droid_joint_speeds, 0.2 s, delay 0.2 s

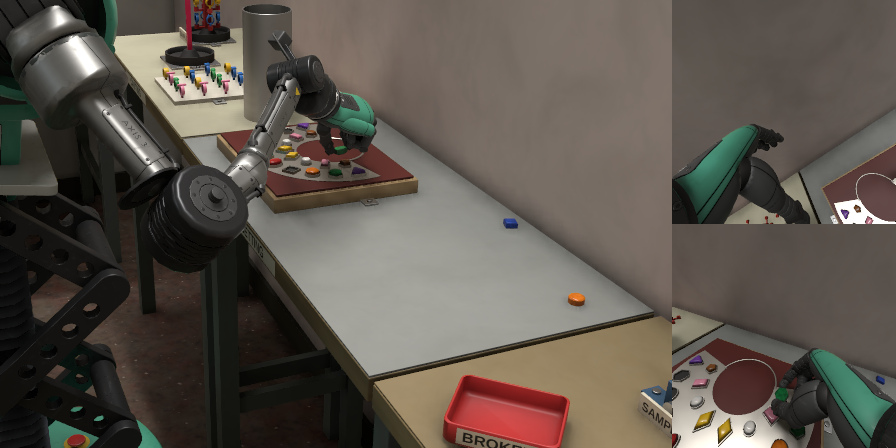R joints 38 41 -43 119 32 -60 62, 517 -48 66, 8 48 -87, 99 3 11, 7, tips 16 31 124, 16 62 125, 7 44 69, -10 41 61, -22 40 55. L joints 103 29 -56 86 60 -103 45, 587 118 371, 0 0 -100, -100 0 0, 96, tips 15 12 123, 21 -106 124, 4 -106 125, -13 -107 122, -28 -104 102. Torso joints 218. Base. Camera -35 -1288 563, 37 83 -42, 92 -39 3

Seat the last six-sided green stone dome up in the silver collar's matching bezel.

[0.35, -0.39, -0.43, -0.23, -0.35, -0.28, -0.24, 1.00, 0.000, 0.000, 0.000, 0.000, 0.000, 0.000, 0.000, 0.000, 0.000, 0.000, 0.000, 0.000, 0.000, 0.000, 0.000, 0.00, 0.00, 0.00, 0.01, 0.00, 0.00, 0.00, 0.00, 0.000, 0.000, 0.000, 0.000, 0.000, 0.000, 0.000, 0.000, 0.000, 0.000, 0.000, 0.000, 0.000, 0.000, 0.000, 0.001, 0.000, 0.000, 0.00]
